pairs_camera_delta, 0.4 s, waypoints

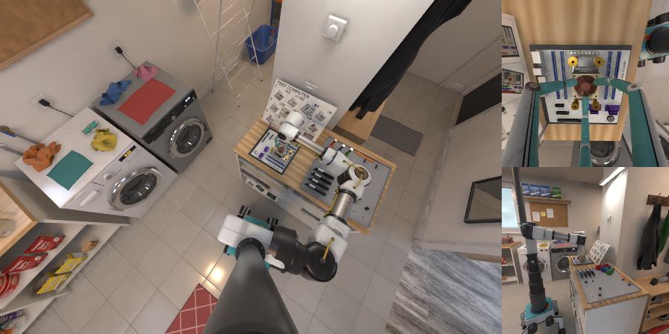R 205 -117 1082, 1 35 94, -90 41 -15, 40, tips 0 -26 199, 23 13 199, -23 13 200. Base. Camera 1065, 0 -36 -93

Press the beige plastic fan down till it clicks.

position x=+0 y=+3 z=+7 rotation rx=+0.0 ry=+0.0 rz=-0.5 grip=+1 thumb thumb_x=+0 thumb_y=-1 thumb_z=+0 index index_x=+0 index_y=+0 index_z=+0 middle middle_x=+0 middle_y=+0 middle_z=-1 | base forward=+0 left=+0 turn_left=+0.0
